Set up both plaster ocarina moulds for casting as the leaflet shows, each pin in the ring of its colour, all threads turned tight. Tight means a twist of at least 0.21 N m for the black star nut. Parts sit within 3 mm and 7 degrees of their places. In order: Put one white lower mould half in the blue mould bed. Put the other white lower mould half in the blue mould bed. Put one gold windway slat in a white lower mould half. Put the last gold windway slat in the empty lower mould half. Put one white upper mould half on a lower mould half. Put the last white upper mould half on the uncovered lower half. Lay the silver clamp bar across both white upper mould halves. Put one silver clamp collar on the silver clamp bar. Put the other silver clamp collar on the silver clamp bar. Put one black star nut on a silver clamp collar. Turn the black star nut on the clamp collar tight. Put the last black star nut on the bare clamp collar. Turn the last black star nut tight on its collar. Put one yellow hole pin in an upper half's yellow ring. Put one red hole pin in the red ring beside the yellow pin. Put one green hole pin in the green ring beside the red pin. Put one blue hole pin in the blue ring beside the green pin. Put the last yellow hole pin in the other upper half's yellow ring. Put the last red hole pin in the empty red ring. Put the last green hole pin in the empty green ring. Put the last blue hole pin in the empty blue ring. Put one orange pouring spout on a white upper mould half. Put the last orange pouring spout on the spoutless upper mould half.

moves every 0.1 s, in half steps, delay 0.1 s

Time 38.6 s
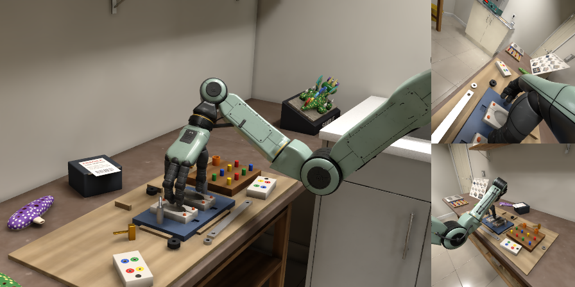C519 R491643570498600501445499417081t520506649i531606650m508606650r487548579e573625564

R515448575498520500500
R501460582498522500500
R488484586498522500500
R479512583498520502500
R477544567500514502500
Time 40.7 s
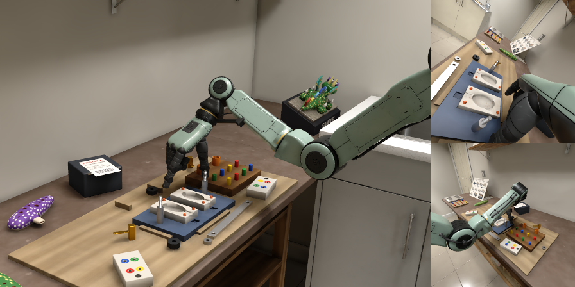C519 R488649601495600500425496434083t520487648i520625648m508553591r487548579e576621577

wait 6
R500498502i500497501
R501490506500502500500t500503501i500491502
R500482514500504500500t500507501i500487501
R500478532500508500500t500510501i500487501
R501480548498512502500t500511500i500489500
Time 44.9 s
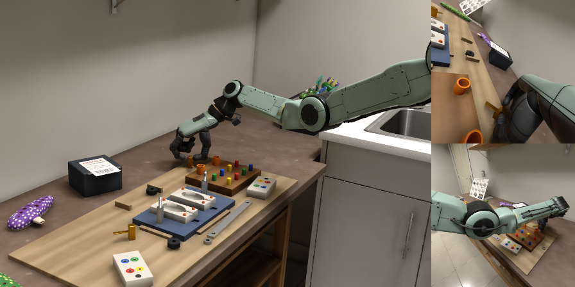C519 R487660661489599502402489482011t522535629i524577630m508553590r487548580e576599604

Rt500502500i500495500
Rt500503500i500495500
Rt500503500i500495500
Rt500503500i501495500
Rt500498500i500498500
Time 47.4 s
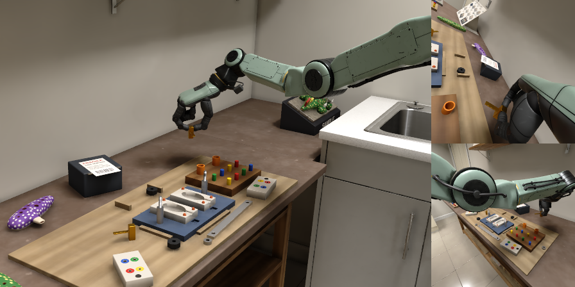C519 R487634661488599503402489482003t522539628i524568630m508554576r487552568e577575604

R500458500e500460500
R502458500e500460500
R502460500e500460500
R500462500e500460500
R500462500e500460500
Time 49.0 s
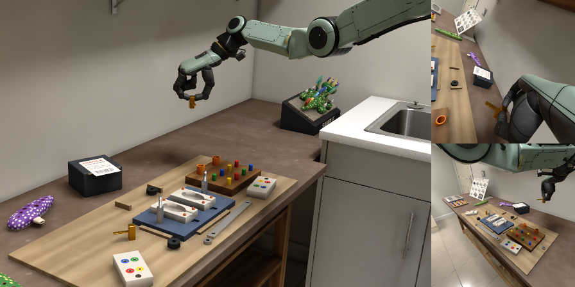C519 R487610661488599502402489482003t522539628i524568630m508554576r487552568e576549604

R506488479500516500500
R507490473500520500500
R508496467500526500500
R510504461500532500500
R509508459500534500500
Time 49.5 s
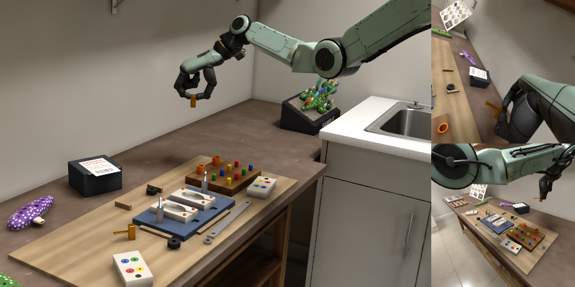C519 R488608655489599504401489498003t522539628i524568630m508554576r487552568e581563594

R511512452500538500500
R514518442498546498500
R515524436498552498500
R515524434500554500500
R517526434500554500500
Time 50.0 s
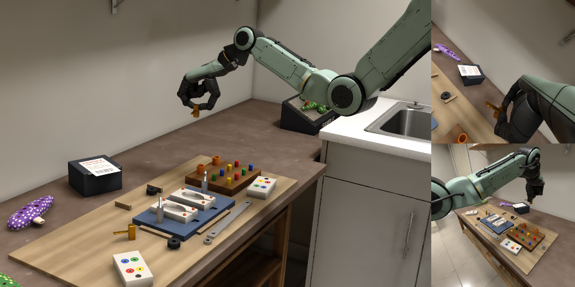C519 R492613641491599507408489538003t522539628i524568630m508554576r487552568e589580575

R515528436500554498500
R515530436500554498500
R515532436502552498500
R515532436502552498500
R515534436500554498500
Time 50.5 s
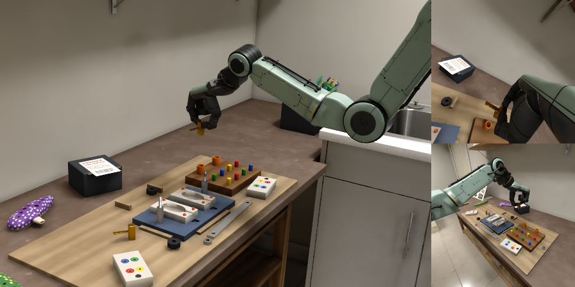C519 R497620624495599511440489579003t522539628i524568630m508554576r487552568e594589556

R515536434500556498500
R516540432500558498500
R516542428500560498500
R516544428498562498500
R518546426498562498500
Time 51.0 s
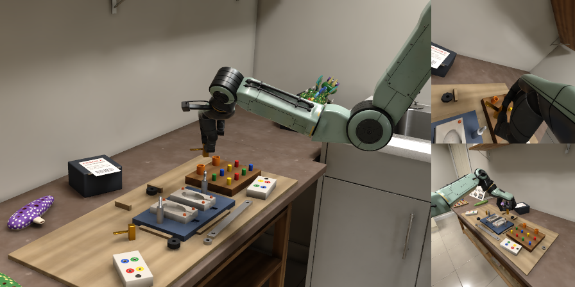C519 R502630605500599512490488599003t522539628i524568630m508554576r487552568e591589547

R518548428498562496500
R516552428498562496500
R516556432498556496500
R514558444498546496500
R510550461498534498500
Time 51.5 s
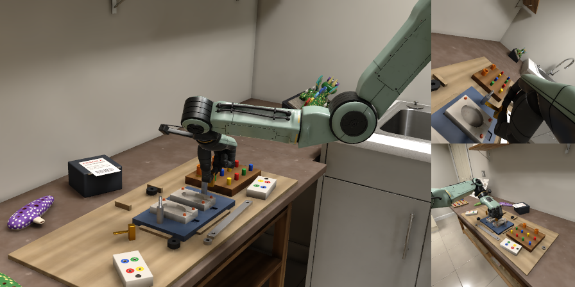C519 R507644585506599509546489588003t522539628i524568630m508554576r487552568e578583542

R506530479498516498500
R504514496
hold
R500500500498500500500
hold
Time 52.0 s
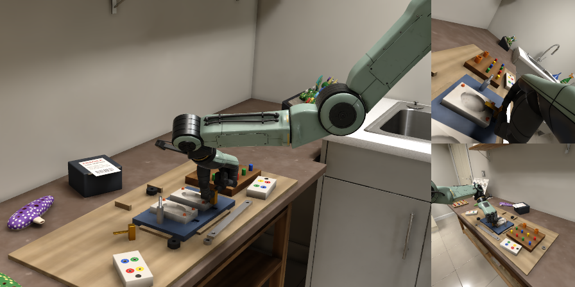C519 R508652580508599508558489580003t522539628i524568630m508554576r487552568e572579541

hold
hold
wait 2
R504504502497500506500
R506508501496500515500
R508508501494500519500
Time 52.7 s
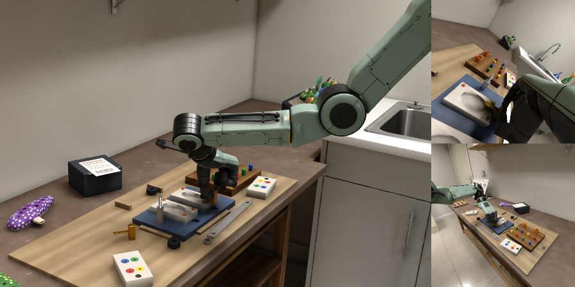C519 R508653580506600506559491580003t522539628i524568630m508554576r487552568e574580541

R508508501494502519500
R506508501496502517500
R504510502496500515500
R502508502497500510500
R502508500
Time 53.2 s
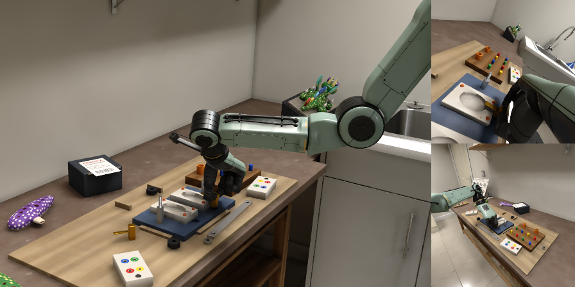C519 R509655580490599502560505580003t522539628i524568630m508554576r487552568e585586542

hold
hold
R504500502
R508500501500500498500
R504500500503500490500
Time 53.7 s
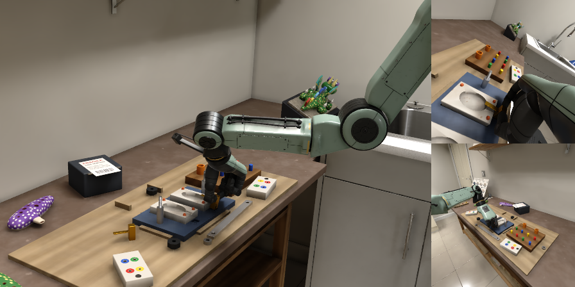C519 R510656580488599501560506580003t522539628i524568630m508554576r487552568e586587542

R494502499506500481500
R490502497505500475500
R488502497505500473500
R490500499504500481500
hold
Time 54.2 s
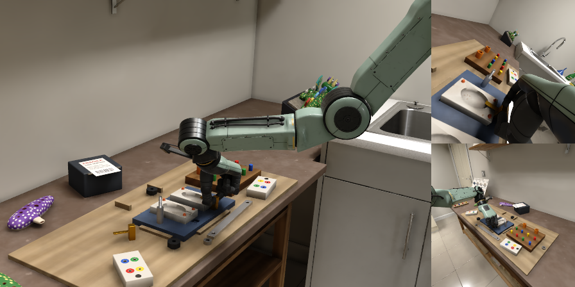C519 R509657580506600505559492580003t522539628i524568630m508554576r487552568e574579542

hold
hold
hold
R500500500500496500500
hold
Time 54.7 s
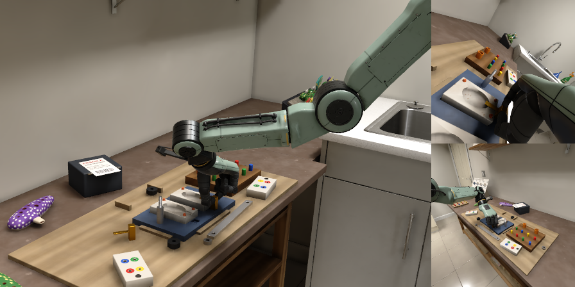C519 R509657580509599506559490580003t522539628i524568630m508554576r487552568e571578542

R502500500500506500500
R500500500500516500500
R500500500500508500500
R500502500500496500500
R500504500500494500500
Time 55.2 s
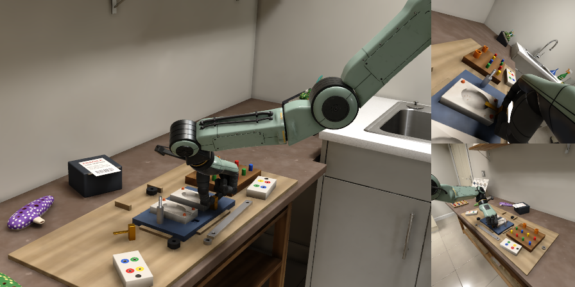C519 R509657580509599506563490577003t522539628i524568630m508554576r487552568e569576542

hold
hold
R500502500t501504498i501496498
Rt499500500i500499500
Rt500499500i500501500
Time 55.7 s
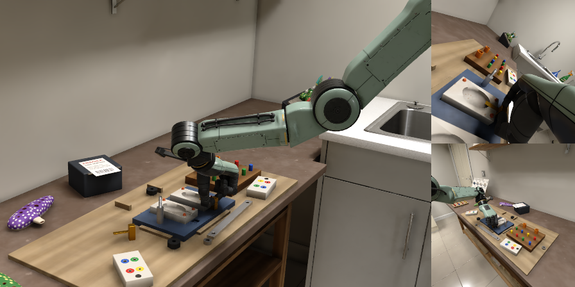C519 R509658580509599506561490579003t522539628i524568630m508554576r487552568e570577542

Rt500499500
Rt500499500i500501500
Rt500498500i500501500
Rt500495500i499506500m500500501r500500501
Rt500491502i498511500m500499506r500498505
Rt500492500i498511500m500500507r500499506
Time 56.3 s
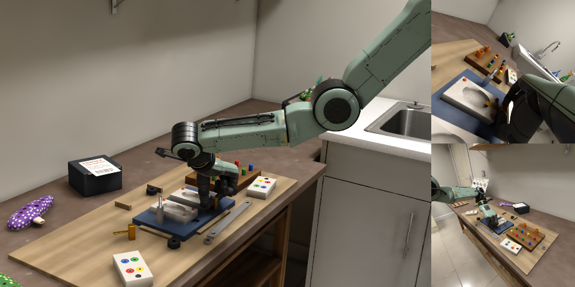C519 R509658580509599506561490579008t522535628i524571630m508554576r487552568e570577542

Rt500497500i499507500m500500507r500499506
Rt500501499m500500507r500499506
Rm500499506r500498505
R500492500r500499504
R500480500m500499502
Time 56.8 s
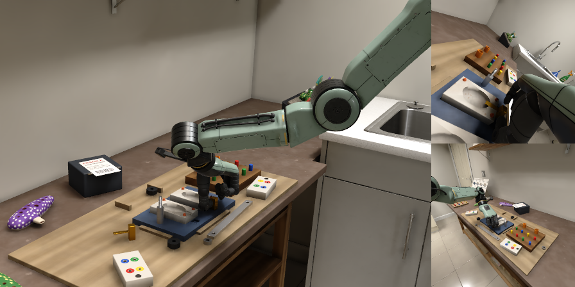C519 R509658580509599506561490579019t522530628i523582630m508553587r487549578e570577542

R491466493500494502500r500500501
R471456477502484504500
R451454461505472507500
R434458449505462509500
R425466442505456511500
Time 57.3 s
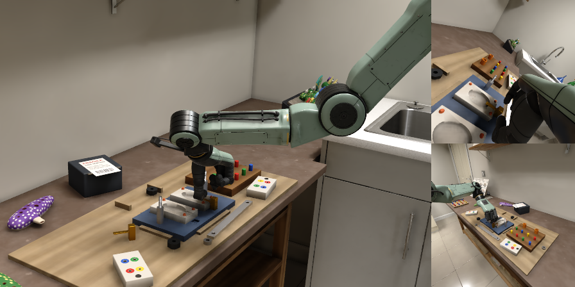C519 R503648575505600509551490586018t522530628i523582630m508553589r487549580e572579538

R419472441504454514500
R419482441502452514500
R417488439502452516500
R419496439500452516500
R419506441498452516500
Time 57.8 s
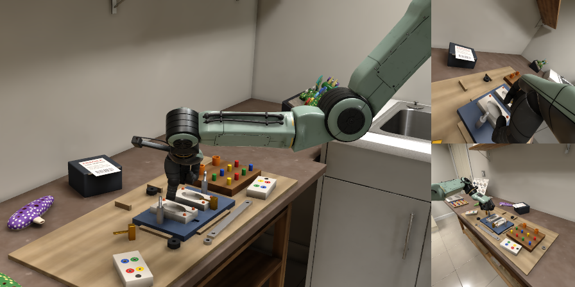C519 R480641559489599510510491599018t522530628i523582630m508552589r487549580e572579530

R423526446498454514500
R430548452495458513500
R448556464495470511500
R474554481497484508500
R491538493
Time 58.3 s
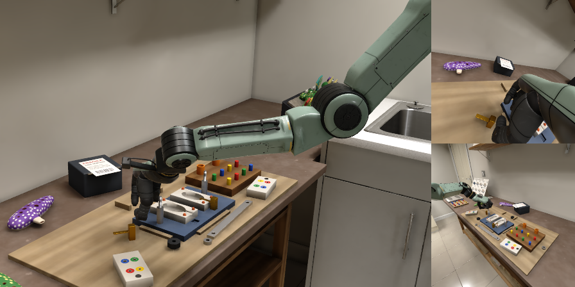C519 R460650544476597502472492596018t522530628i523582630m508552589r487549580e568575527

R500518500
hold
hold
hold
hold
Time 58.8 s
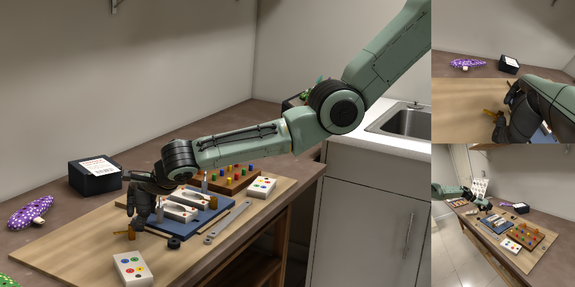C519 R458655543474597500470492595018t522530628i523582630m508552589r487549580e566574527

R500510502t500503500i500497500
R500520502500502500500t500505500i500495500
R500524500
R500522500500502500500i500495500
R500514500i501495500
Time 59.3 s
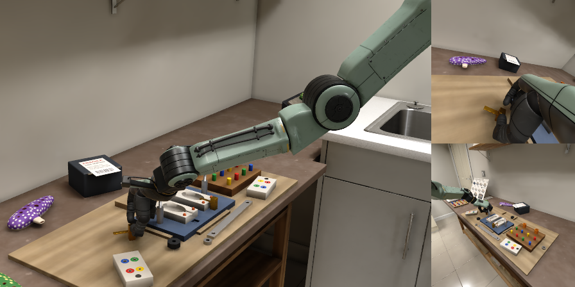C519 R459659544474597500471492595012t522534628i523578631m508552589r487549580e564571526

Rt500501500i501495500
Rt500502500i501495500
Rt500503500i500495500
Rt500504500i500495500
Rt500504500i500495500
